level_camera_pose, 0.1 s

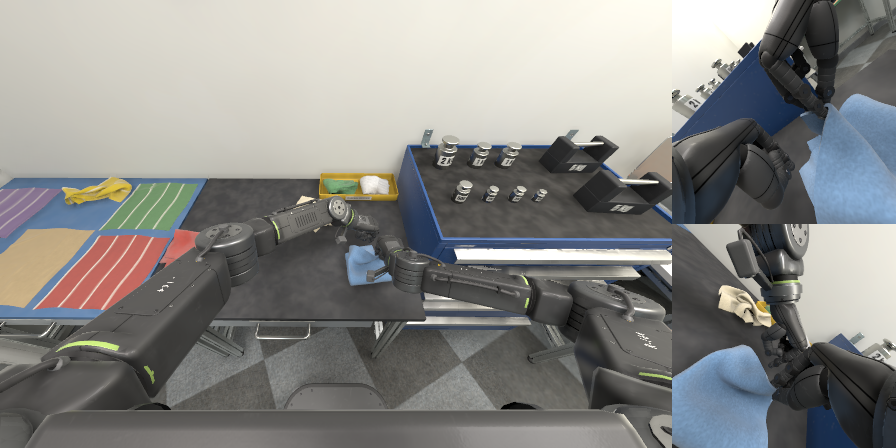R 132 574 359, -2 97 24, -8 -24 97, 0, tips 12 35 105, 22 41 105, 5 38 104, -8 36 47, -18 36 43. L 111 605 434, 17 99 3, -97 17 -17, 0, tips 18 -37 68, 15 -40 104, 6 -37 63, -9 -34 55, -19 -33 50. Base. Head 0 50. Camera 1447, 0 77 64, 100 0 0
R533644340498597524492476597000t500500500i500500500m500500500r500500500l500500500 L528651358517599503403517483000t500500500i500500500m500500500r500500500l500500500 B500500500 E500500

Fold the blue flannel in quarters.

R533644340498597524492476597001t501514495i496491496m500496498r500499500 L528658358517599503403517483000i500499500l500500499 E501500
